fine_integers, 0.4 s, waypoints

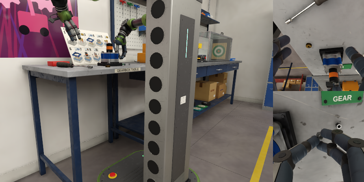R 440 -198 909, 2 -3 -100, 2 -100 3, 0, tips 0 -7 144, 12 12 147, -12 3 145. L 400 182 1013, -10 -36 -93, 97 -26 0, 96, tips 0 57 145, 12 -56 147, -12 -56 147. Base. Camera -521 670 918, 67 -72 -20, -73 -68 1
44034,-19810,90929,31114,394,372,0,0,-683,14429,1152,1207,14681,-1152,279,14461,40031,18212,101264,22798,17510,-4420,9559,0,5698,14532,1151,-5575,14650,-1152,-5565,14682,0,0,0

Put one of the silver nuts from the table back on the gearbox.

44734,-18311,97932,30978,-229,402,0,0,18,14128,1152,32,14200,-1152,46,14355,40024,18216,101269,22796,17510,-4419,9610,0,5674,14523,1151,-5611,14646,-1151,-5550,14637,8,-3,0
